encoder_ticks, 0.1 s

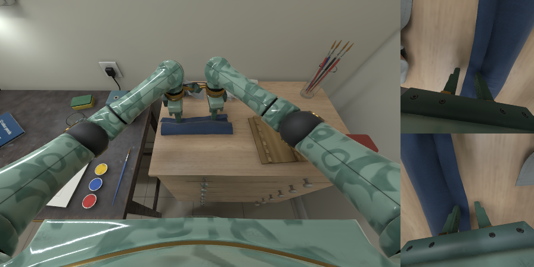R joints 65 5 -58 62 88 -118 -12, 556 -53 840, -1 0 -100, 99 14 -1, 32. L joints 59 11 -54 74 89 -125 2, 540 91 840, 1 0 -100, -100 -5 -1, 33. Torso joints 318. Base. Head 0 58. Camera 143 0 1339, 53 0 -85, 0 -100 0
2784,2103,1386,2756,3048,700,1907,32,2722,2179,1438,2891,3058,628,2070,33,318,0,0,2048,2048,2708

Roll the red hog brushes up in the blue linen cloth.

2779,2102,1385,2753,3039,710,1900,32,2718,2177,1438,2884,3047,639,2060,33,318,0,0,2048,2048,2708
